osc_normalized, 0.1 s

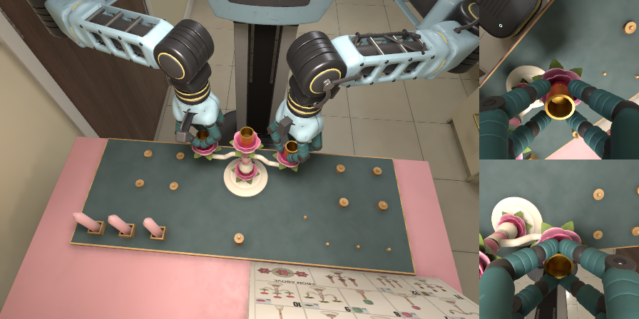R 451 -118 186, 0 0 -100, -9 -100 0, 0, tips 19 -7 130, 19 7 129, -19 6 129, -19 -6 130. L 463 71 185, 0 0 -100, 71 70 0, 15, tips 18 16 131, 19 -16 131, -19 -16 131, -19 15 131. Base. Camera 783 -6 696, -48 -5 -87, -9 100 -1

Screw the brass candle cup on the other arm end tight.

[0.001, 0.001, -0.006, 0.000, 0.001, -0.332, 1.00, 0.000, 0.000, 0.000, 0.000, 0.006, 0.006, 0.000, 0.007, 0.007, 0.000, -0.007, 0.008, 0.000, 0.000, 0.000, 0.002, 0.000, 0.332, 0.72, 0.000, 0.000, 0.000, 0.000, 0.000, 0.000, 0.000, 0.000, 0.000, 0.000, 0.000, 0.000, 0.000, 0.000, 0.000]
